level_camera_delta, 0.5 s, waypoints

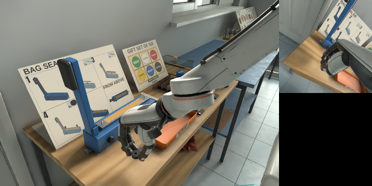R -1 460 450, -1 100 1, -77 -1 64, 17, tips 21 44 176, 34 84 178, 9 80 177, -14 61 80, -31 59 72. Camera 1222, 1 49 87, 100 -2 0

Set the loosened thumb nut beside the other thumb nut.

R500542499499500500485t501513497i498493498m500494498r500500500l501500501
